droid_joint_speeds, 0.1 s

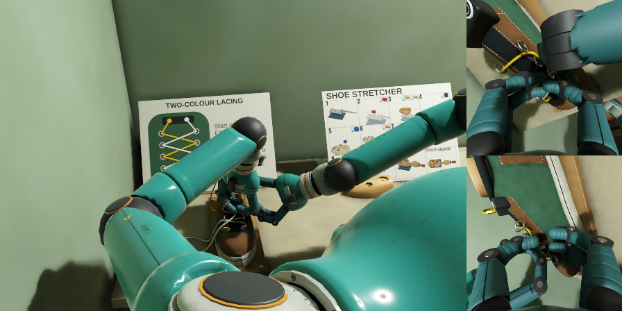R joints 81 65 -91 117 4 -30 -90, 543 -81 100, 68 55 -49, -41 -28 -87, 13, tips 0 -16 129, 12 14 131, -12 14 131. L joints 84 22 -58 83 55 -93 93, 540 -35 103, 32 -2 -95, -88 -39 -29, 0, tips 0 6 129, 12 -5 130, -12 -2 131. Torso joints 471. Base. Camera -125 320 613, 79 -42 -44, -49 -87 -5

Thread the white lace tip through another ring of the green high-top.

[0.22, -0.06, -0.19, 0.06, 0.26, -0.22, -0.09, 0.90, 0.000, 0.000, 0.000, 0.000, 0.000, 0.000, 0.000, 0.000, 0.000, -0.01, 0.00, 0.00, 0.00, 0.00, 0.00, 0.00, 1.00, 0.000, 0.000, 0.000, 0.000, 0.016, -0.003, 0.000, 0.000, 0.000, 0.000, 0.000, 0.000, 0.00]
